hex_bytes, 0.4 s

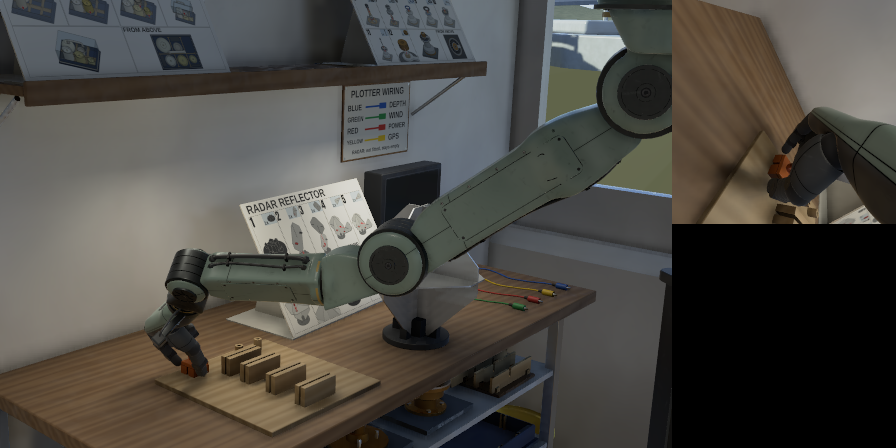R -256 618 1475, 31 88 36, -76 0 65, 29, tips 20 23 148, 20 90 150, 8 53 90, -13 48 79. Base. Camera 651, 1 23 97, 100 -2 0

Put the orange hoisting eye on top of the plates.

800800800800800800CFB7FD8448007FA7BD800800800800800800800800800800
